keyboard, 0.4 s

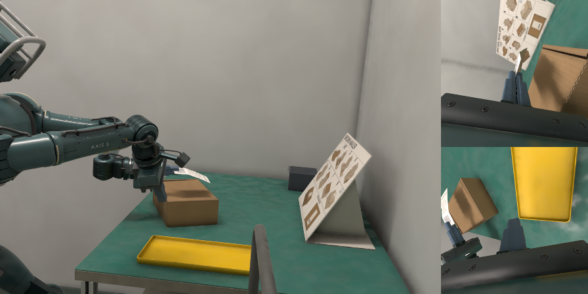R -126 341 1087, 19 85 49, -1 50 -87, 0. L -119 335 1336, 98 4 20, -4 100 0, 0. Base. Camera 1251, 1 19 98, 100 -6 0

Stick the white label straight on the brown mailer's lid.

L> x1 B -10 -28 5.9
